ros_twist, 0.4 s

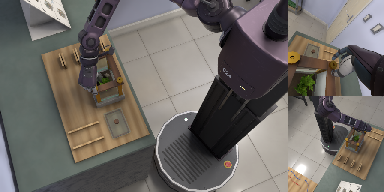R 398 -363 1038, 0 0 -100, 70 71 0, 15, tips 5 19 105, 22 57 106, 5 36 56, -8 34 51, -18 34 46. Base. Camera 592 127 2066, -28 -31 -91, -77 64 2

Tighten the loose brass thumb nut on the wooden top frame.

twist: {linear: {x: 0.000, y: 0.000, z: 0.000}, angular: {x: 0.00, y: 0.00, z: 0.00}}
gripper: {position: 0.001}
thumb: {thumb_x: 0.014, thumb_y: 0.029, thumb_z: -0.002}
index: {index_x: -0.011, index_y: -0.030, index_z: -0.006}
middle: {middle_x: 0.000, middle_y: 0.000, middle_z: 0.003}
ring: {ring_x: 0.000, ring_y: 0.000, ring_z: 0.003}
little: {little_x: 0.000, little_y: 0.000, little_z: 0.003}
cmd_vel: {linear: {x: 0.000, y: 0.000}, angular: {z: 0.000}}
